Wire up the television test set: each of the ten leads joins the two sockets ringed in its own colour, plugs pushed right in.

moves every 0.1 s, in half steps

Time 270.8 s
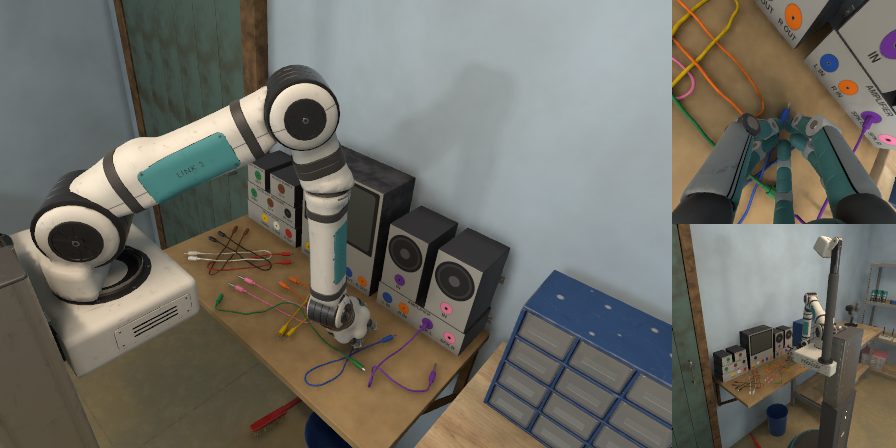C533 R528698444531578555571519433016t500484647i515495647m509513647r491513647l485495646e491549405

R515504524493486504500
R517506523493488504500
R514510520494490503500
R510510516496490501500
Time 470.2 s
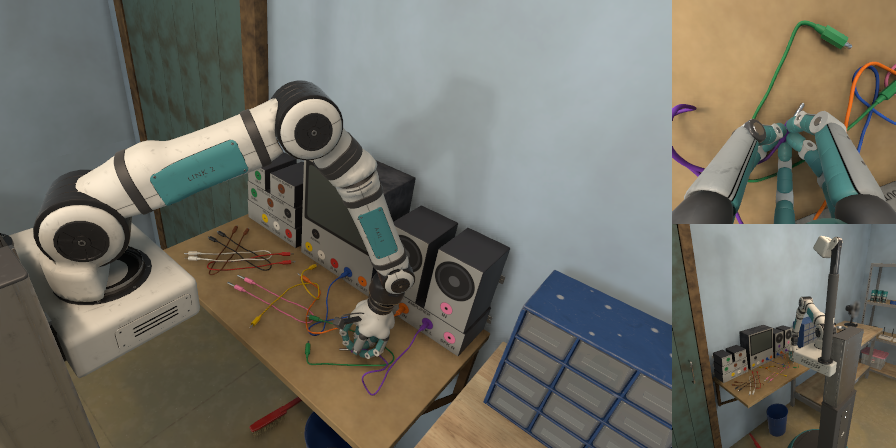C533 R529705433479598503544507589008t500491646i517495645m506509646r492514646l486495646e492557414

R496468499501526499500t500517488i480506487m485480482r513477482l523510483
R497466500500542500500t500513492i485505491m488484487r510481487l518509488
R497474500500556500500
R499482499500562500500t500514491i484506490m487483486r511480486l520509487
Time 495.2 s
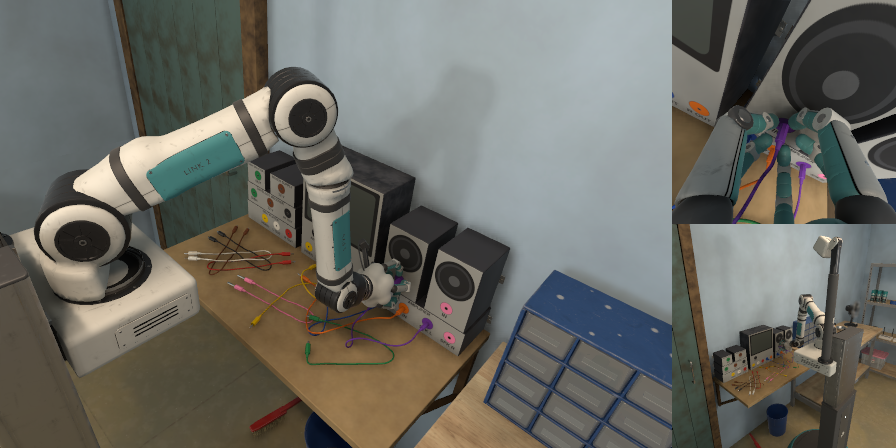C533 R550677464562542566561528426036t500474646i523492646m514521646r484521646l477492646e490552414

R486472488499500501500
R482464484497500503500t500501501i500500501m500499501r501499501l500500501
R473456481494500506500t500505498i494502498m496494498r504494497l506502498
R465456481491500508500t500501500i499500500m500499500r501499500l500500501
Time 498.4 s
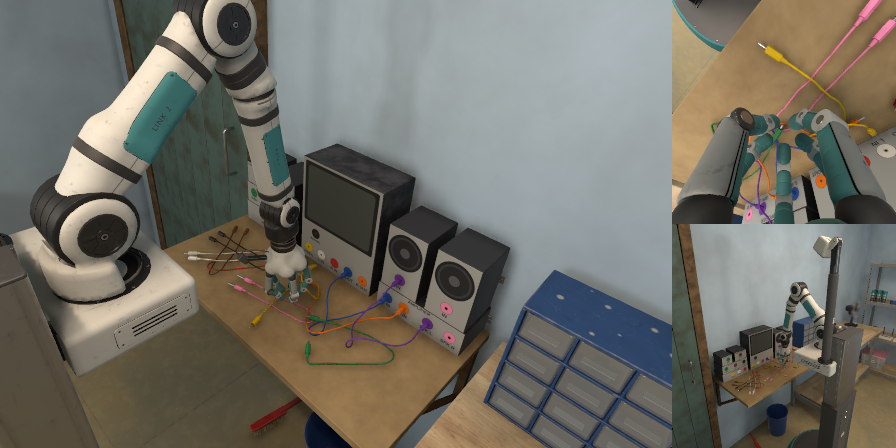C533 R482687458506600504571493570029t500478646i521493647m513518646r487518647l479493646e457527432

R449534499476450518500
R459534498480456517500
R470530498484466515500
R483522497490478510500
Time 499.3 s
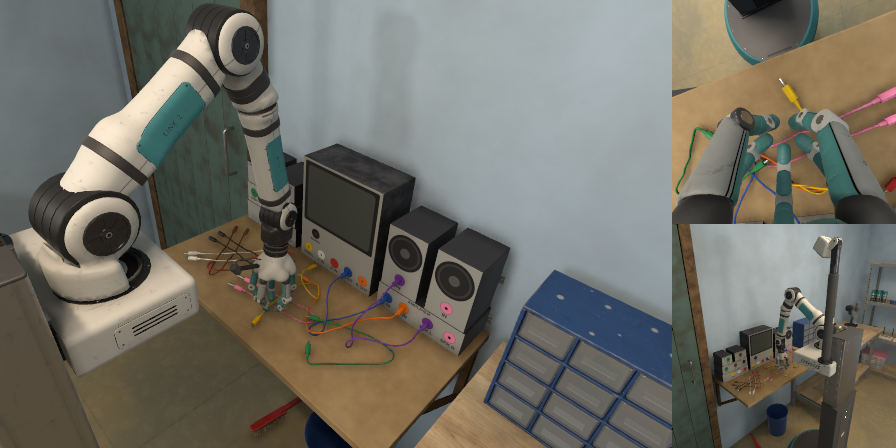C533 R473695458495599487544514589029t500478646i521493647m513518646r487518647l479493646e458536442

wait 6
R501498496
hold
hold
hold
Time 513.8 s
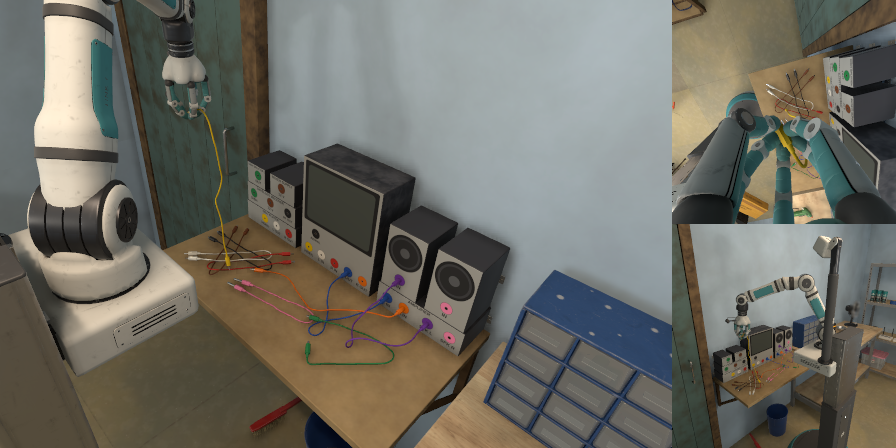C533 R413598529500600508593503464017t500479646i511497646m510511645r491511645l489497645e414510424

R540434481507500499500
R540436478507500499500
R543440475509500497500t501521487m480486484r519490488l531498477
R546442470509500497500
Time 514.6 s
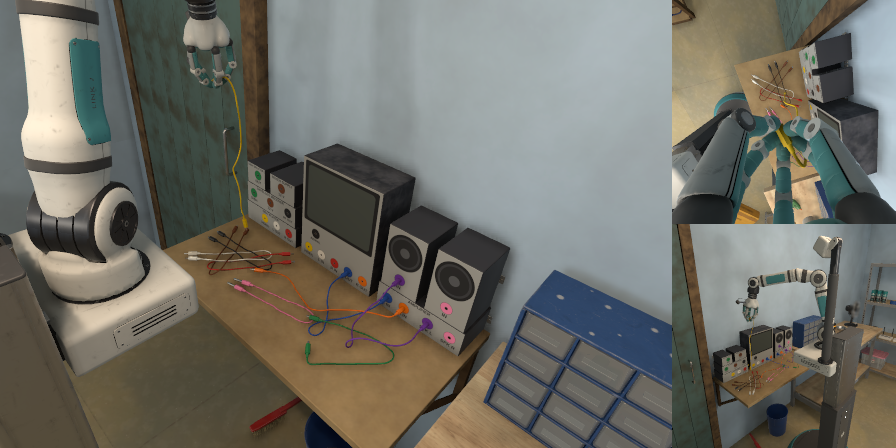C533 R433574517503598519593504464017t500479646i511497646m510511645r491511645l489497646e417504405

R545480460
R535488467
R522492479
R512494489500500497500
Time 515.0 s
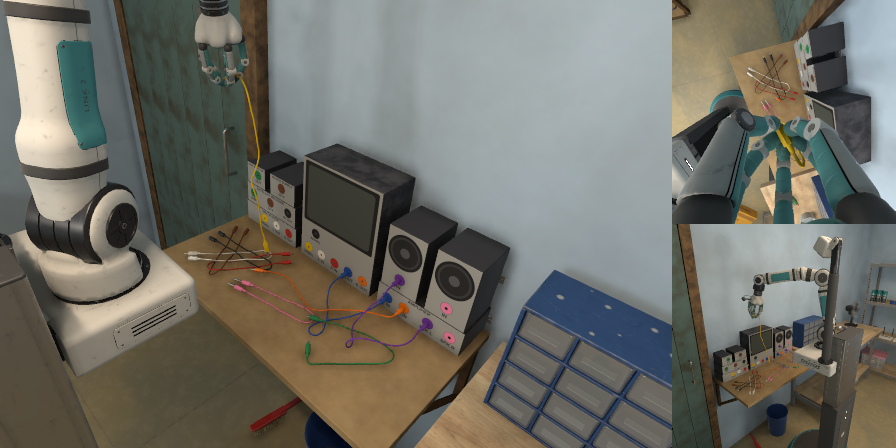C533 R441571511504598520593504464017t500479646i511497646m510511645r491511645l489497646e417503399

hold
hold
hold
hold
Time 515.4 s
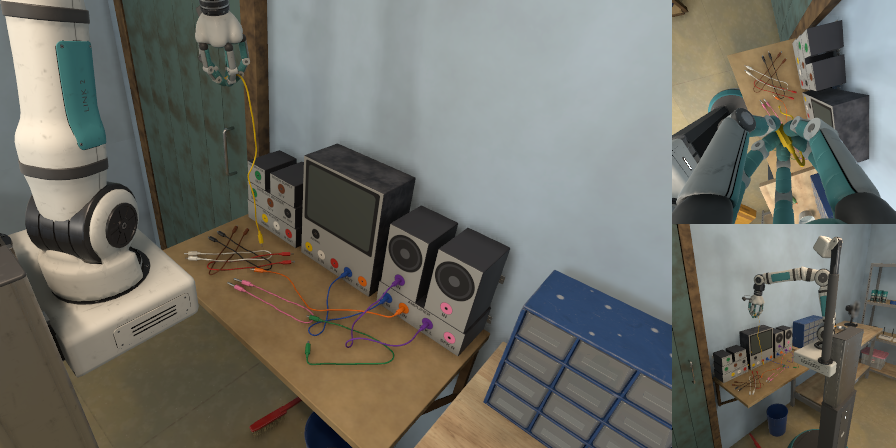C533 R442571511505598520593503464017t500479646i511497646m510511645r491511645l489497646e417503399

hold
hold
Rt501522486i467498476
Rt501522486
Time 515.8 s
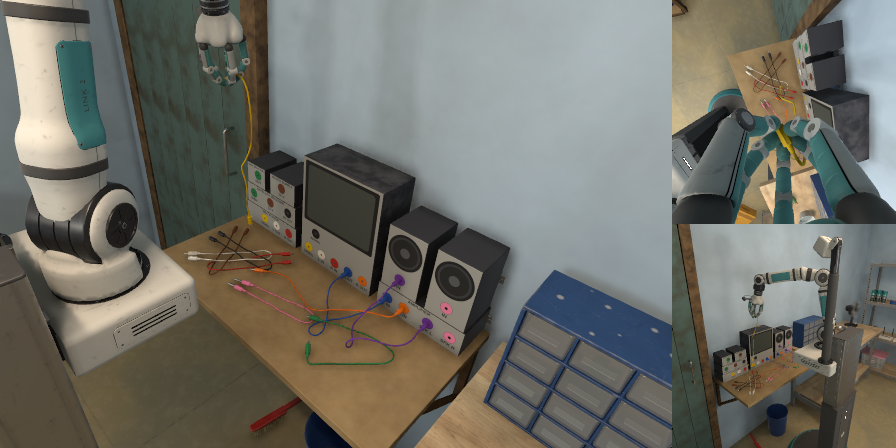C533 R442571511505598520593503464017t500479646i511497646m510511645r491511645l489497646e417503399

Rt501521487
hold
hold
hold
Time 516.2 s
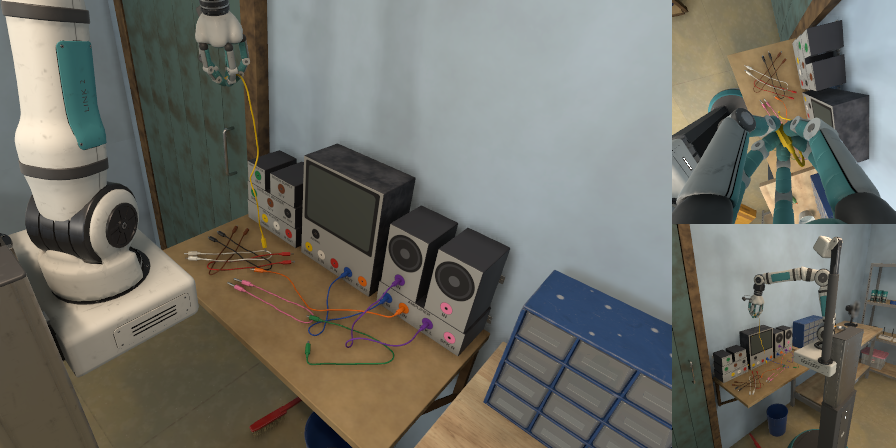C533 R442571511505598520593503464017t500479646i511497646m510511645r491511645l489497646e417503399

hold
hold
hold
hold
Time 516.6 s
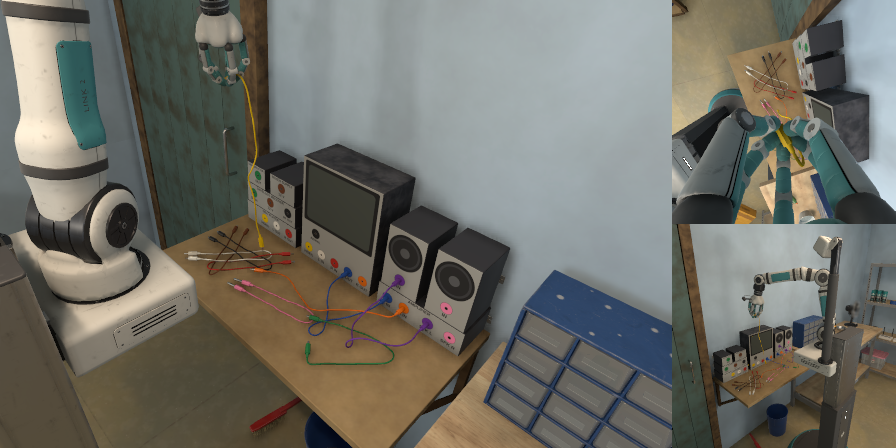C533 R442571511505598520593503464017t500479646i511497646m510511645r491511645l489497646e417503399

hold
hold
hold
R504498490
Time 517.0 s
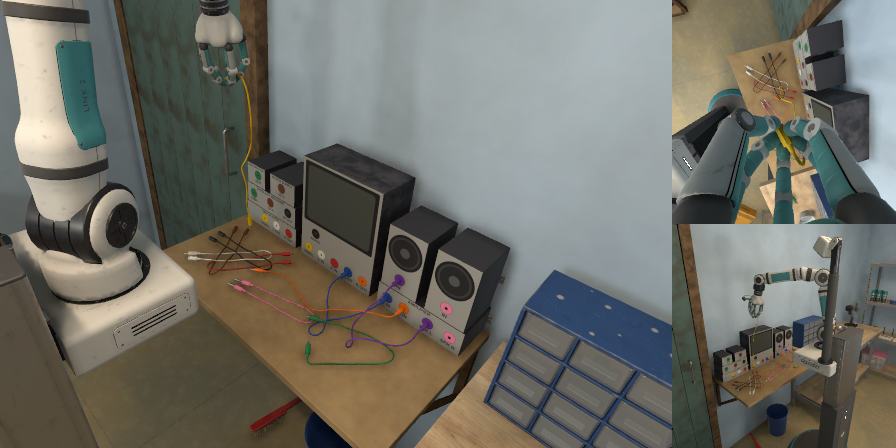C533 R442571511505598520593503464017t500479646i511497646m510511645r491511645l489497646e417503399

R512496483
R529492467501502499500t501521487r519491488l531498476
R545490451500502497500
R558488436500500497500
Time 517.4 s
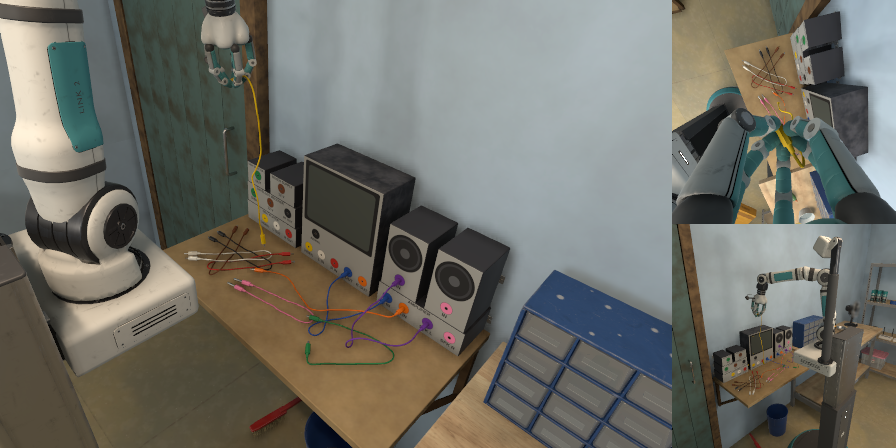C533 R448570505506598520593502464017t500479646i511497646m510511645r491511645l489497645e417502394

R566488428501500496500
R568486424502502493500
R568486424499504493500
R568488421499504493500
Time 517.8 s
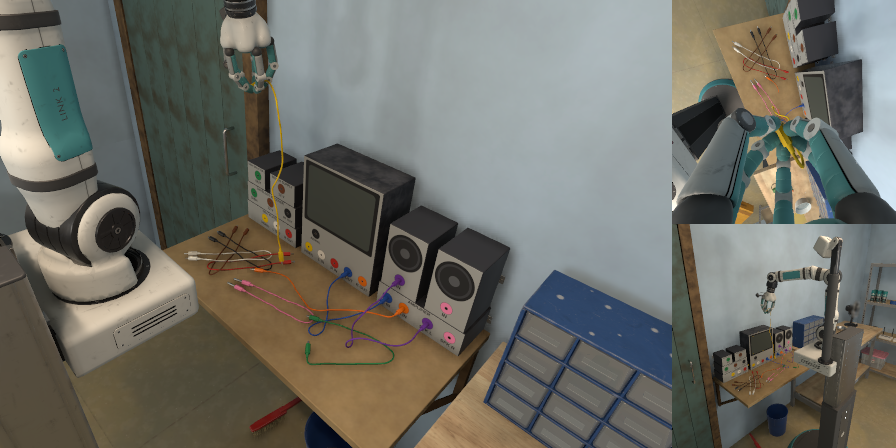C533 R463567489510597521593499462017t500479646i511497646m510511645r491511645l489497645e413502384

R567488419499502493500
R565486418499504493500
R565488418499504493500
R564490416499504493500
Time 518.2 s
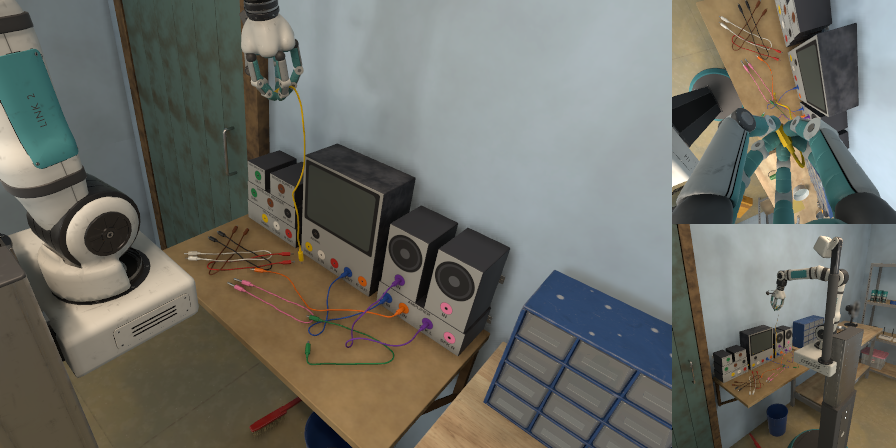C533 R478565471515597521592495460017t500479646i511497646m510511645r491511645l489497645e407503377

R562494415496504493500t501521487r518491489
R562496415494504494500t501521487
R562498415494506494500t501521487
R562502415493506496500t501521487
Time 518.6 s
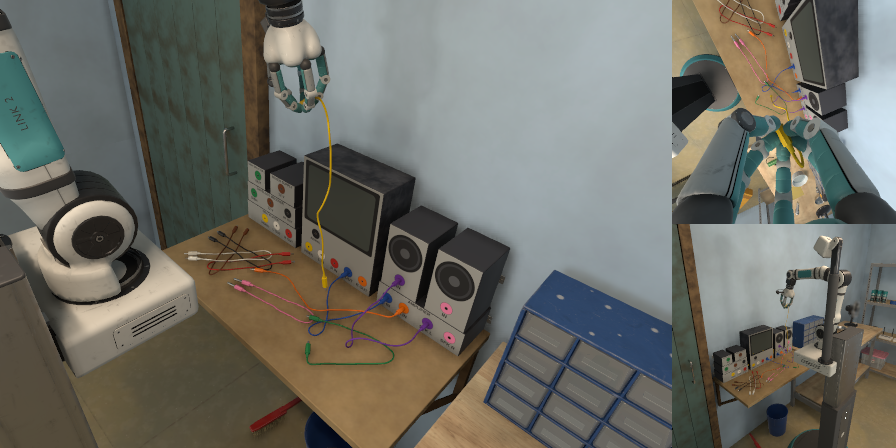C533 R491564453519596518590490457017t500479646i511497646m510511645r491511645l489497645e402504376

R561508413492506497500t501521487m480486485
R561514416492506497500t501521487
R560520418492504500500t501521487
R557530423490504504500t501521487
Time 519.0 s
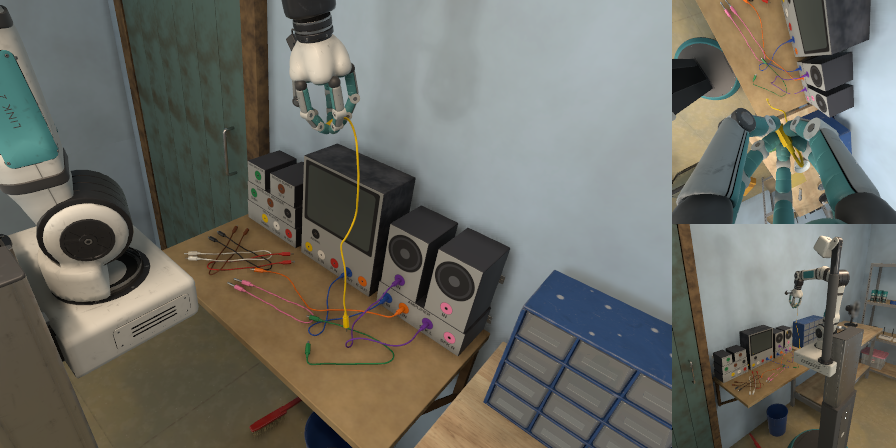C533 R505567434521597512588487455017t500479646i511497646m510511645r491511645l489497645e401503380

R554540429491506505500t501521487
R546550439491506508500t501521487
R538554450491506508500t501521487
R528556465494504508500t501521487
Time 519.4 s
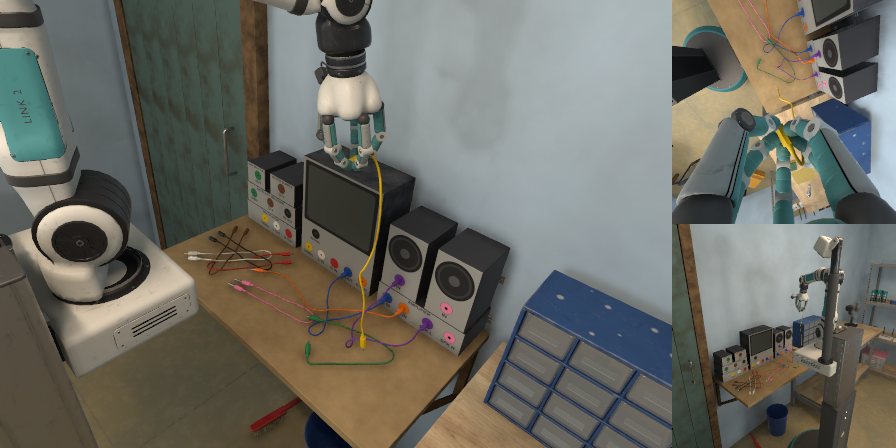C533 R515577421515599505587489452017t500479646i511497646m510511645r491511645l489497645e410502385

R517556478496504510500t501521487
R509556486497504508500t501521487
R503554492496502507500t501521487
R499556496497502508500t501521487
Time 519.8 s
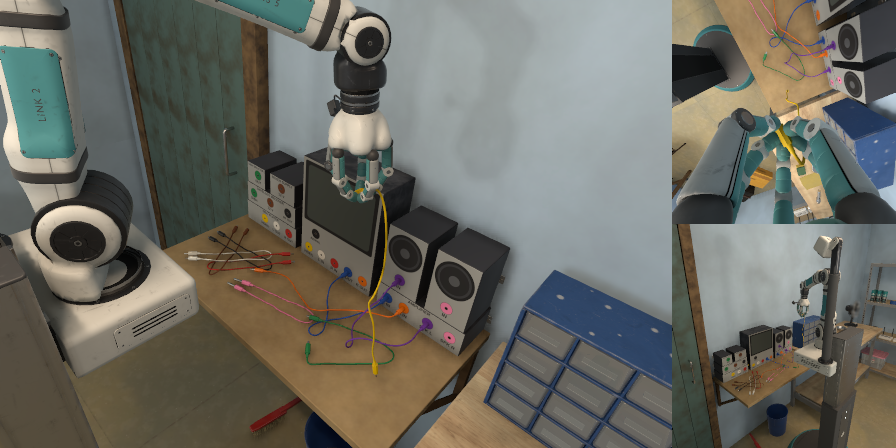C533 R517590417508600502587494450017t500479646i511497646m510511645r491511645l489497645e418502388

R496560499498504507500t501521487
R489568503498504507500t501521487
R479576507498502507500t501521487
R470584512499504504500t501521487
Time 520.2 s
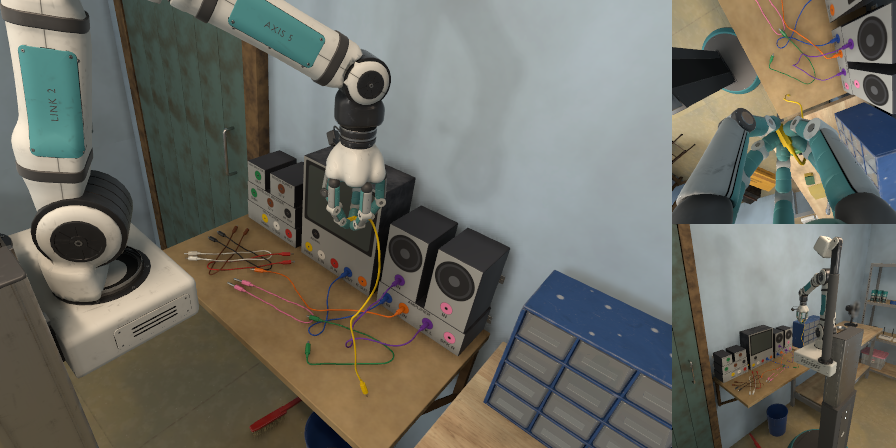C533 R515606418502600501586499448017t500479646i511497646m510511645r491511645l489497645e424502390

R463588516500504503500t501521487
R456586523500502503500t501521487
R451586527500502503500t501521487
R447584532500502500500t501521487
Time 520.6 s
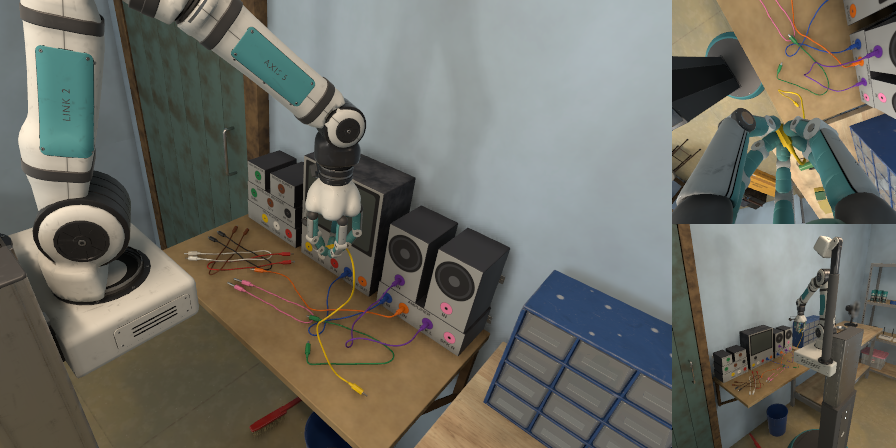C533 R505626423500600500584500446017t500479646i511497646m510511645r491511645l489497645e429503393

R446582536t501521487r518492490
R444580537500502500500t501521487
R446578539t501521487
R444578540t501521487m481486485
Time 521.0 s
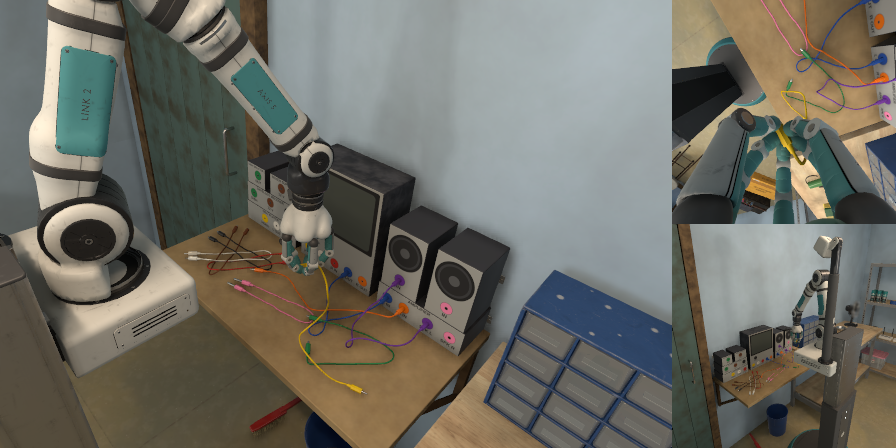C533 R493644432500600499583500445017t500479646i511497646m509511645r491511645l489497645e435505399

R444578540503500500500t501521487
R445578541t501521487r518491489
R445576541t501521487
R447576543t501521487
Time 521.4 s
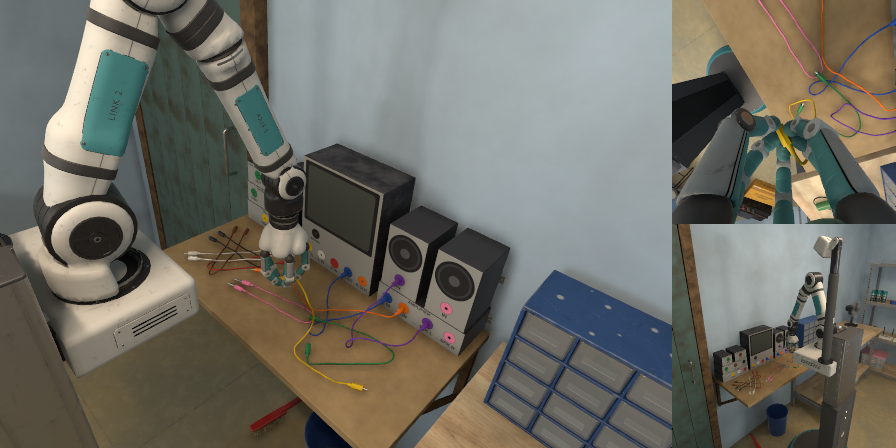C533 R481662441500600499583500445017t500479646i511497646m509511645r491511645l489497645e443510410

R444578543t501521487
R444578543t501521487
R447576543t501521487
R448576544t501521487
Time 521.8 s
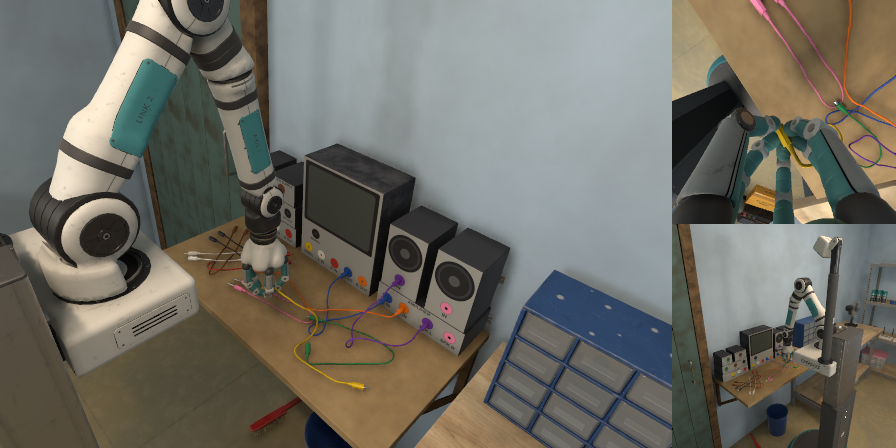C533 R469679451500600499583500445017t500479646i511497646m509511645r491511645l489497645e449520428

R447574546t501521487
R445572544t501521487
R445566544t501521487
R453548540t501521487
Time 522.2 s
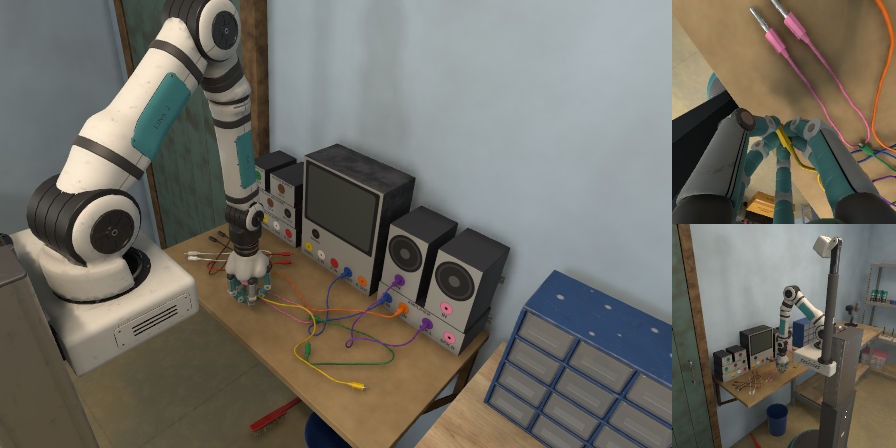C533 R457696462500600500583500445017t500479646i511497646m509511645r491511645l489497645e448533446

R461530532t501521487
R474516519t501521487
R487508510t501521487
R496508501t501521487
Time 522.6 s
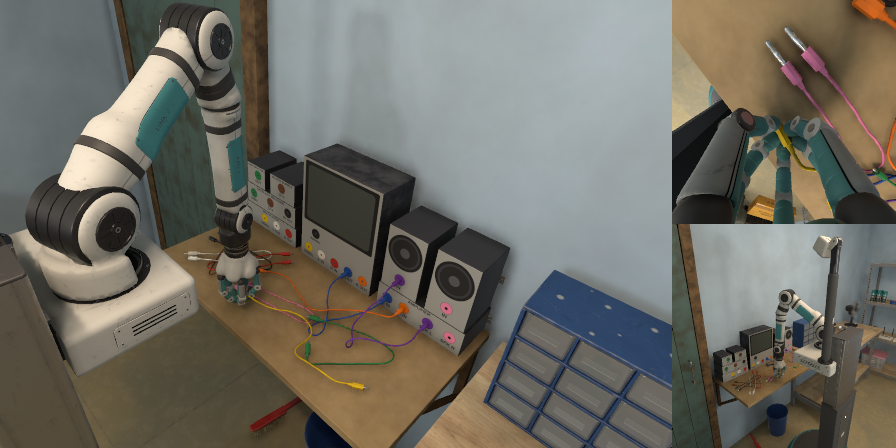C533 R450701467500600500583500445017t500479646i511497646m509511645r491511645l489497645e444538452

R499512499t501521487
R501514499t501521487
R501512499t501521487
Rt501521487
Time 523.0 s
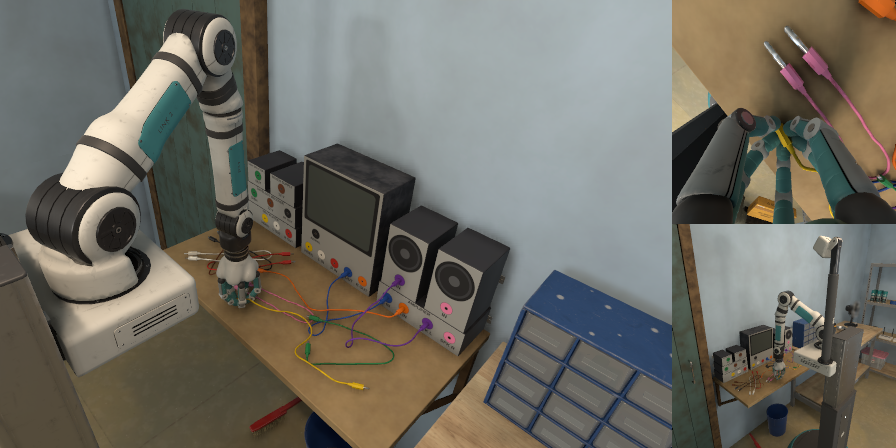C533 R450704468500600500583500445017t500479646i511497646m509511645r491511645l489497645e445541454

Rt501521487
Rt501521487
Rt501521487
Rt501516491i474502482m485489489r510491493l524503483
Rt500506497i491500495m495496497r505498498l509500495
Rt500499500i500499500m501500500r500501500l500499500
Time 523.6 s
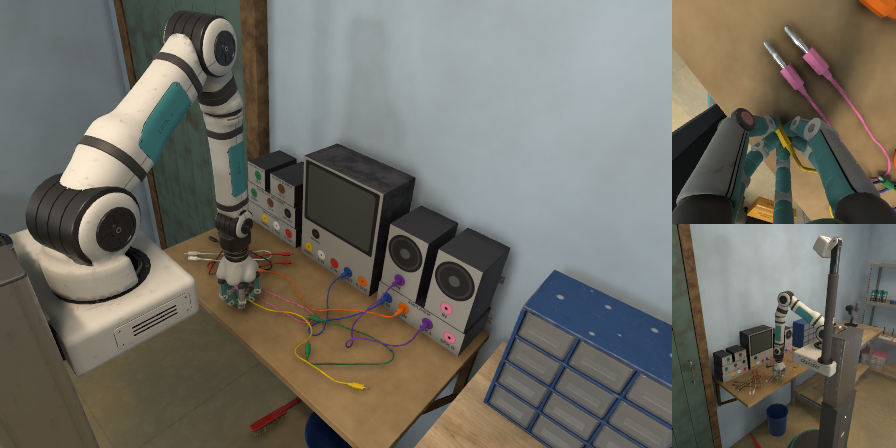C533 R450704467500600500583500445018t500479646i511497646m510511645r490511645l488497646e445541454

Ri501499500l500499500
Rm500501500l500499500
Rt500500499i500499499r500501499l500499499
Rt500498499i502499499m500503499r499503499l498499499
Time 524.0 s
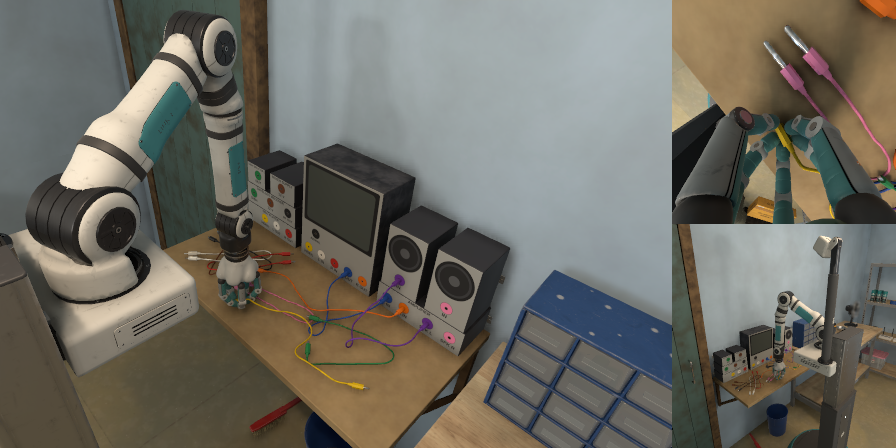C533 R450704467500600500583500445021t500477646i514497647m511512646r490512645l487496646e445541454

Rt500494500i507497500m503507500r495508501l492497500
Ri512495500m504507501l487495500
Rt500497501i510496501l490496501
Rt500500501i506498501m502503501r498503501
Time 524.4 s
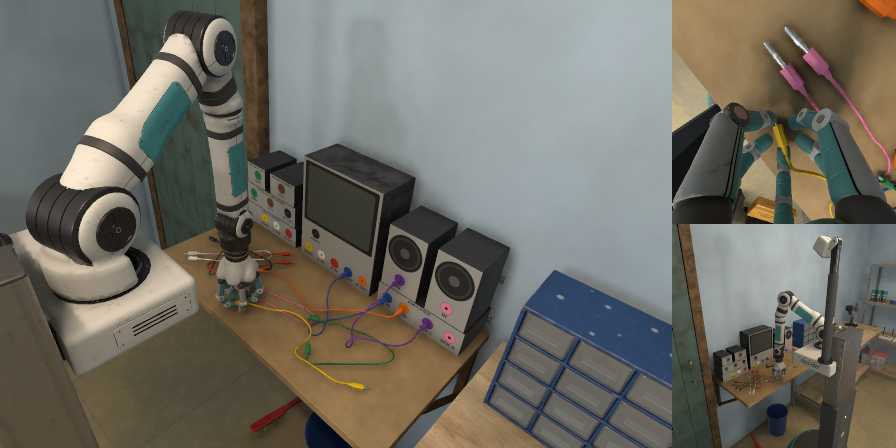C533 R450704467500600500583500445035t500472646i523493646m514519646r485519646l477492646e445541454

Rt500502501m501502501
R500496497t500502500
Rr500501500
R500494497
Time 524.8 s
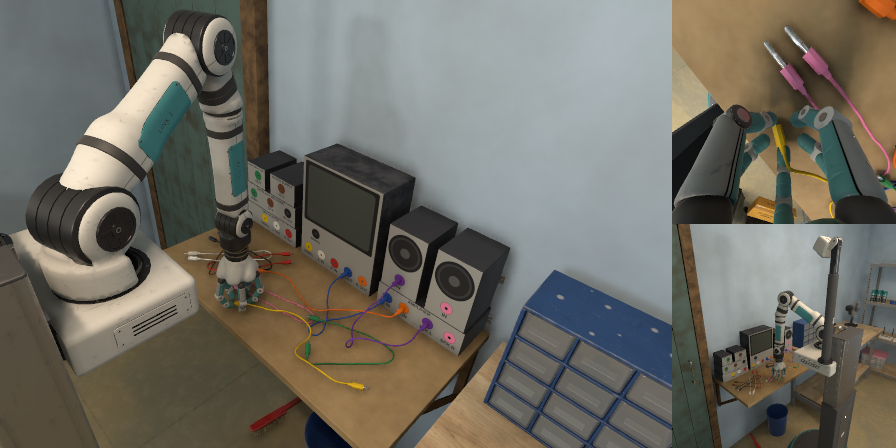C533 R450704467500600500583500445036t500474647i525492647m515520647r485520647l475492646e445540454

R500486497
R500478497
R500464497
R500452497
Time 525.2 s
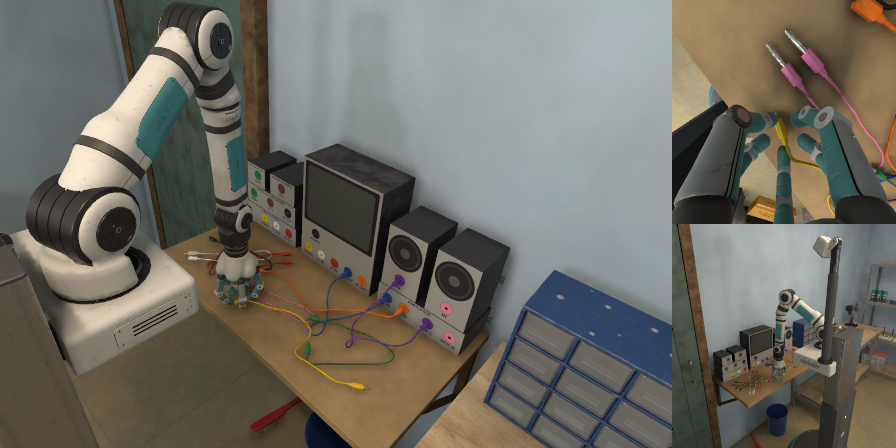C533 R450699467500600500583500445036t500474647i525492647m515520647r485521646l475492646e443536451

R500446497
R500448497
R500468497
hold
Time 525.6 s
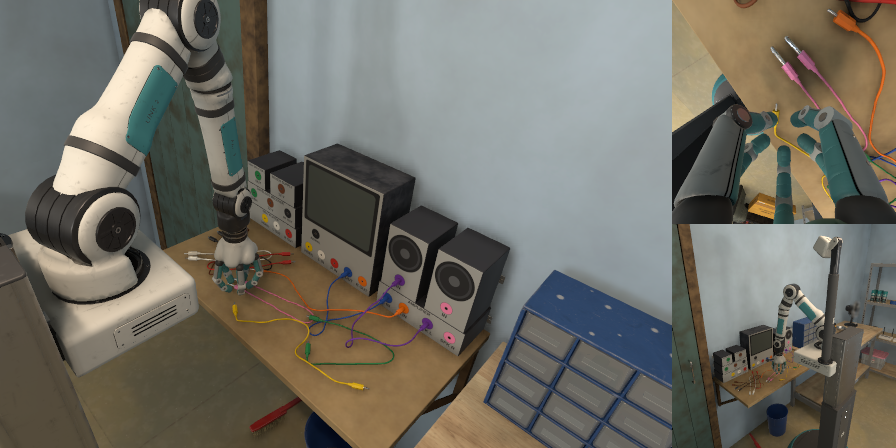C533 R450689467500600500583500445036t500474647i525492647m515520647r485521646l475492646e440528444

R500498497
hold
R500498497
hold
hold
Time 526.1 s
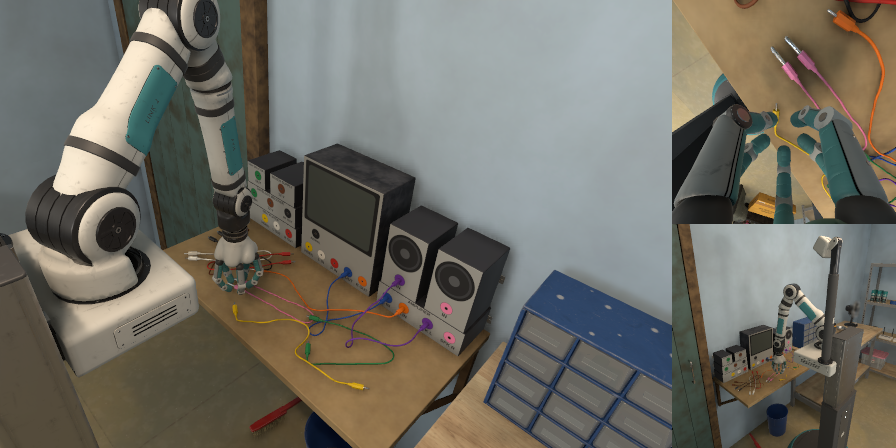C533 R450689467500600500583500445036t500474647i525492647m515520647r485521646l475492646e440528444

R504496501501496499500
R511492509501492499500
R521488522503478497500
R529486533504462499500
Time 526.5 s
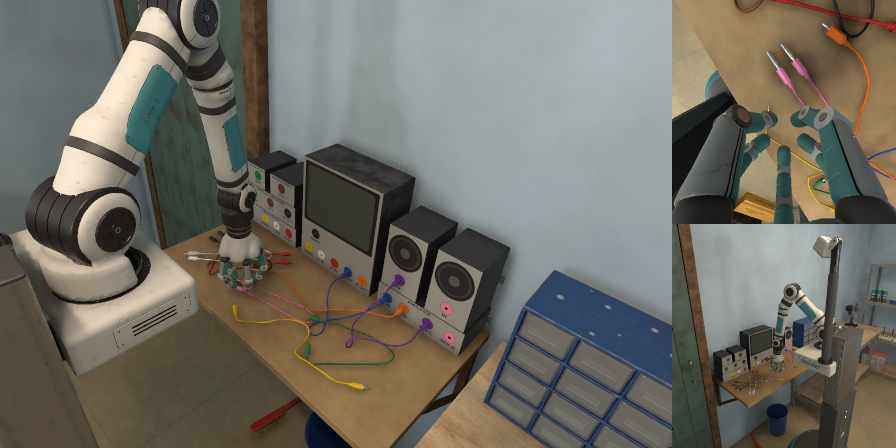C533 R453688471501600502590500456036t500474647i525492647m515520647r485521646l475492646e441527444

R532486539503450497500
R532490542503442497500
R529494539500440497500
R526498533500438497500
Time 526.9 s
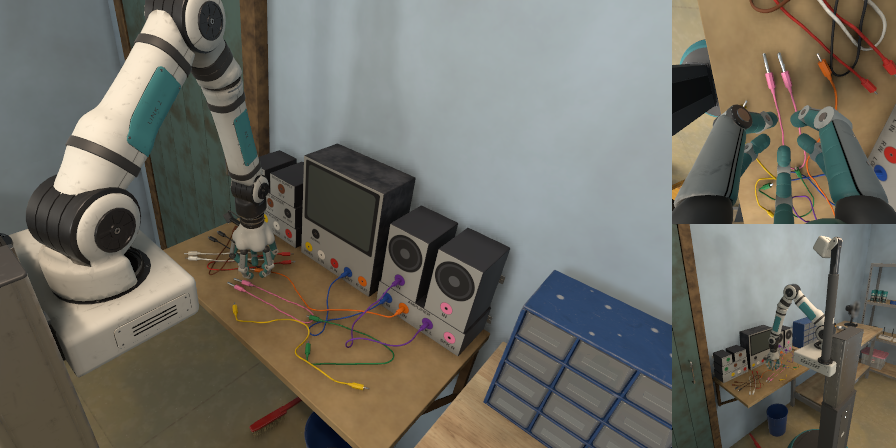C533 R460686481502600503600498499036t500474647i525492647m515520647r485521646l475492646e442529444

R523498533500438497500
R523500533499438499500
R522502532499438499500
R522502532499438499500
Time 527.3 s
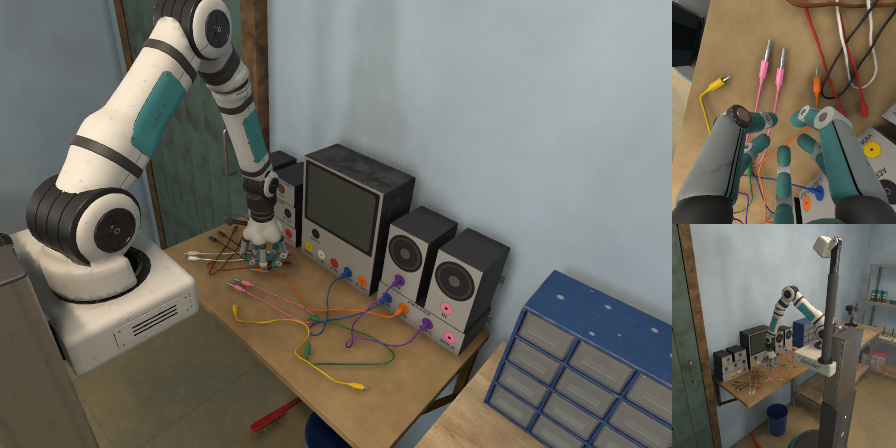C533 R465687488502600503589497545036t500474647i525492647m515520647r485521646l475492646e444532446

R522502532499438499500
R521504530499438499500
R521504530499438499500
R521506530499438499500
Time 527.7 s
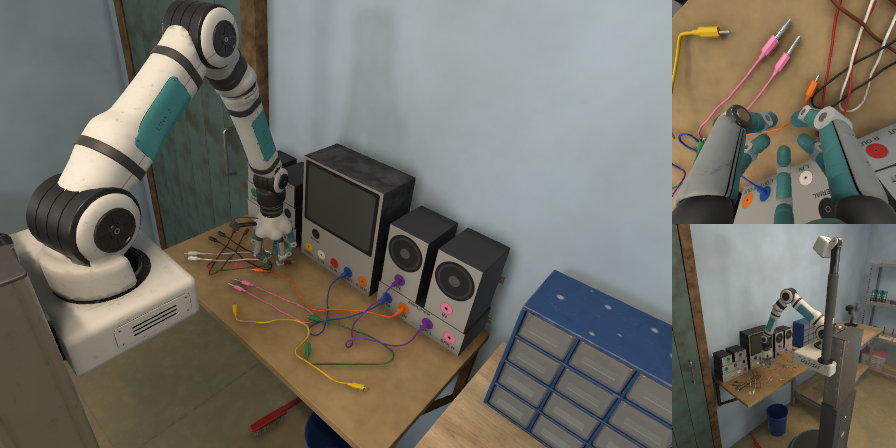C533 R470688496501600502558498581036t500474647i525492647m515520647r485521646l475492646e446536449

R523508530499438499500
R523510530497438500500
R522514532499440501500
R522518532500442500500
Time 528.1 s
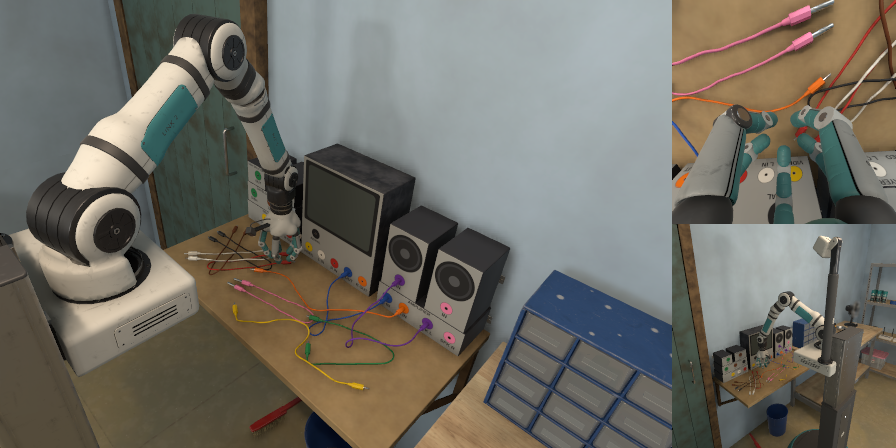C533 R475691503500600501515499599036t500474647i525492647m515520647r485521646l475492646e449542453

R521520524500452500500
R518520519500464500500
R512516513500476500500
R507508504500488500500
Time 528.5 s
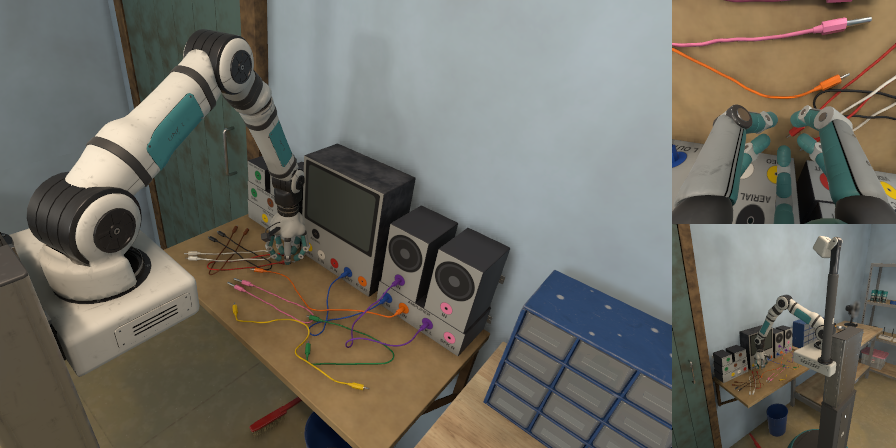C533 R478695508500600500490500600036t500474647i525492647m515520647r485521646l475492646e451548456

R503502500
hold
hold
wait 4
R497500489500502500500
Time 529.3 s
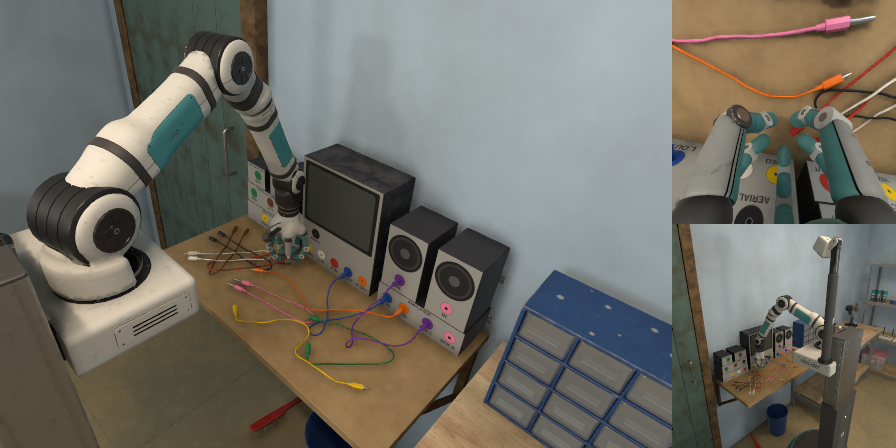C533 R479696508500600500490500600036t500474647i525492647m515520647r485521646l475492646e451549456

R496504479500506500500
R496508476500508500500
R496510476500506500500
R496516476500506500500
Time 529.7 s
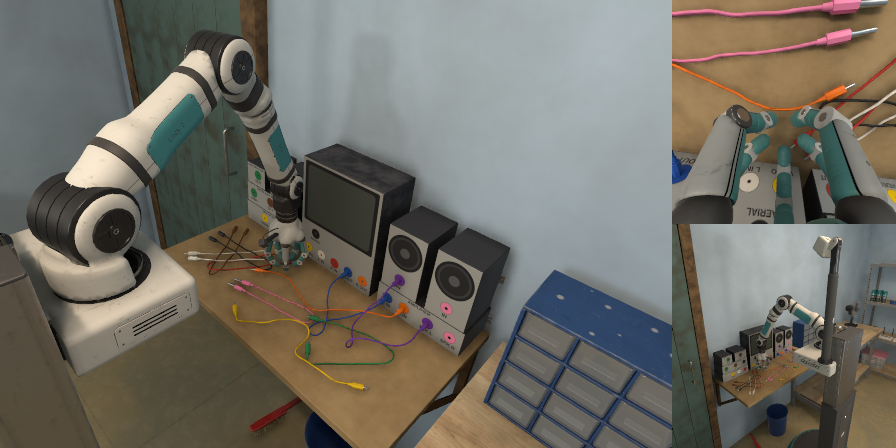C533 R478698503500600500495500600036t500474647i525492647m515520647r485521646l475492646e452548456

R498520477500506500500
R498524483500506500500
R497528489
R499524493
